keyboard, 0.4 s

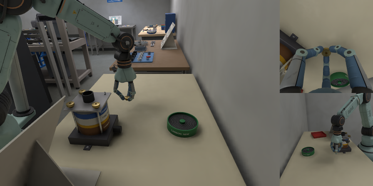R -77 359 640, -2 100 -1, 98 2 18, 20, tips 0 -18 146, 15 9 146, -16 9 146. Base. Camera 431, -2 47 88, 100 5 0

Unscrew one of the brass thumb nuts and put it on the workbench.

> a1 f48 e18 x15 thumb 0 -4 2 index 3 2 2 middle -4 2 3
